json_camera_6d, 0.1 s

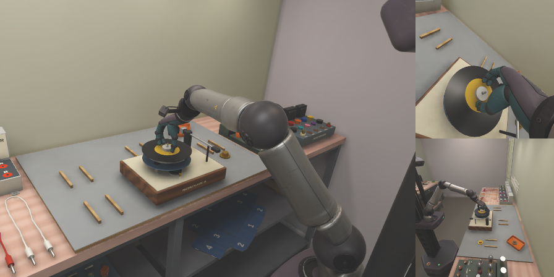R -142 24 1086, -11 91 41, -67 -37 64, 50, tips 15 16 124, 24 81 125, 6 80 124, -10 40 63, -21 39 57. Base. Camera 637, 11 -91 -41
{"arm": {"position": [-0.142, 0.024, 1.086], "rotation": [-0.737, 0.199, -0.646, -0.666, -0.375, 0.645], "gripper": 0.050, "thumb": [0.015, 0.016, 0.124], "index": [0.024, 0.081, 0.125], "middle": [0.006, 0.080, 0.124], "ring": [-0.010, 0.040, 0.063], "little": [-0.021, 0.039, 0.057]}, "base": [0.000, 0.000, 0.000]}

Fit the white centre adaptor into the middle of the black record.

{"arm": {"position": [-0.142, 0.026, 1.087], "rotation": [-0.737, 0.200, -0.645, -0.666, -0.374, 0.645], "gripper": 0.054, "thumb": [0.015, 0.013, 0.125], "index": [0.024, 0.084, 0.125], "middle": [0.006, 0.084, 0.125], "ring": [-0.010, 0.040, 0.060], "little": [-0.021, 0.039, 0.055]}, "base": [0.000, 0.000, 0.000]}
